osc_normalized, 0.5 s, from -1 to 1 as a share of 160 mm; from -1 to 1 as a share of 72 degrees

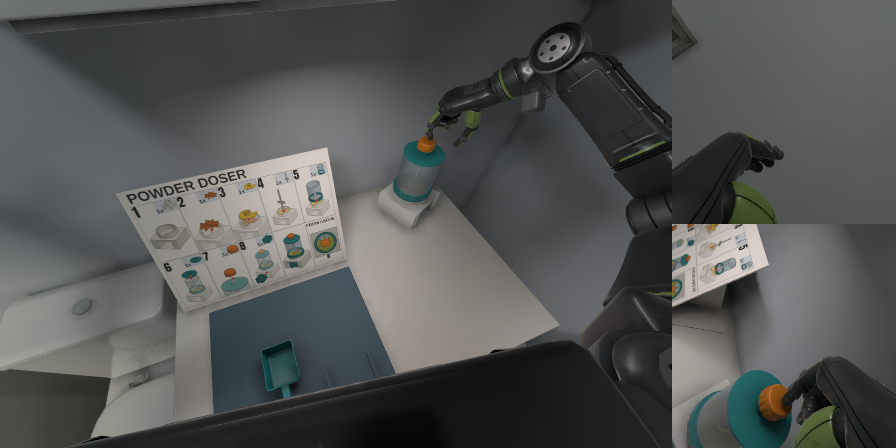R 536 -351 1091, 15 -5 -99, 53 85 4, 30, tips 15 15 124, 14 77 125, 6 43 74, -10 41 66, -21 39 60. L 324 547 1349, 82 -55 17, -48 -81 -33, 96, tips 15 12 123, 21 -106 124, 4 -106 125, -13 -107 122, -28 -104 102. Base. Head -10 53. Camera 90 -11 1422, 59 -11 -80, -18 -98 0

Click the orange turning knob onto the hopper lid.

[-0.007, 0.038, 0.144, -0.005, -0.007, 0.012, 0.19, 0.000, 0.000, 0.000, 0.005, 0.025, 0.000, 0.000, 0.000, 0.000, 0.000, 0.000, 0.000, 0.000, 0.000, 0.000, 0.021, -0.010, -0.002, 0.000, 0.000, 0.000, -1.00, 0.000, 0.000, 0.000, 0.000, 0.000, 0.000, 0.000, 0.000, 0.000, 0.000, 0.000, 0.000, 0.000, 0.000, 0.000, 0.000, 0.000, 0.000, 0.000, 0.000]
